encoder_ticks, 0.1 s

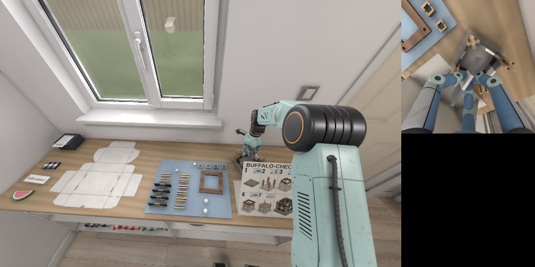R joints 3 40 81 0 52 62, 571 -35 166, -1 -1 -100, 43 -90 1, 0, tips 0 -10 144, 3 6 145, -6 5 144. Torso joints 284. Base. Camera 54 215 790, 73 5 -69, 6 -100 0
2084,2508,2969,2045,2635,2752,0,0,-10,144,3,6,145,-6,5,144,284,0,0,2048

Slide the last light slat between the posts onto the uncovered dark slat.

2084,2507,2966,2045,2641,2751,48,0,24,118,-33,-20,99,31,-17,103,284,0,0,2048
